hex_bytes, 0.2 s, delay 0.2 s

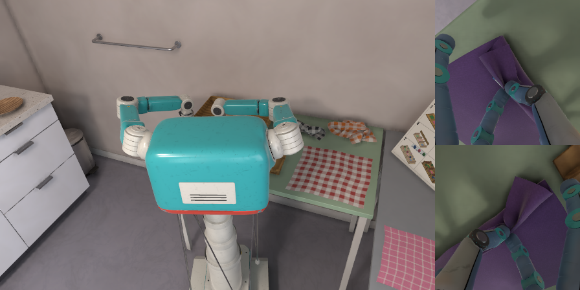R -65 1060 1341, 0 100 -1, -31 0 -95, 0, tips 0 -6 124, 75 0 122, 0 5 124, -75 0 122. L -231 1059 1408, 1 100 -1, 21 1 98, 0, tips 0 5 124, 75 0 122, 0 -6 124, -85 0 118. Base. Camera 1095, -6 62 78, 100 9 0

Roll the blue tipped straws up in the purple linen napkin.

7F7845816800800800FFF8008008008008008008008008008008008008117AF819800800800FF3800800800800800800800800800800800800800800800
